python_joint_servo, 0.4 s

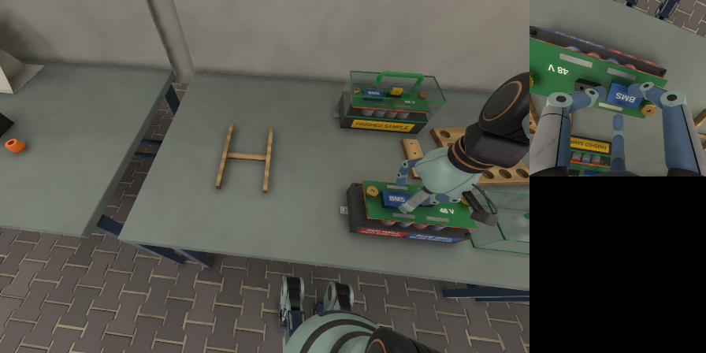R joints 17 -13 127 4 54 -96, 283 -82 987, 2 0 -100, 22 98 0, 46, tips 0 -28 145, 27 10 144, -32 19 146. Torso joints 184. Base. Camera 44 218 1417, 50 6 -86, 12 -99 0
arm.servo_j([0.293, -0.223, 2.219, 0.070, 0.951, -1.678])
arm.gripper.move(0.046)
arm.move_thumb(0.000, -0.028, 0.145)
arm.move_index(0.027, 0.010, 0.144)
arm.move_middle(-0.032, 0.019, 0.146)
torso.move(0.184)
base.move(0.000, 0.000, 0.000)

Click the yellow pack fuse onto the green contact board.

arm.servo_j([0.348, -0.119, 2.056, 0.064, 1.024, -0.973])
arm.gripper.move(0.051)
arm.move_thumb(0.000, -0.033, 0.146)
arm.move_index(0.029, 0.016, 0.146)
arm.move_middle(-0.030, 0.017, 0.146)
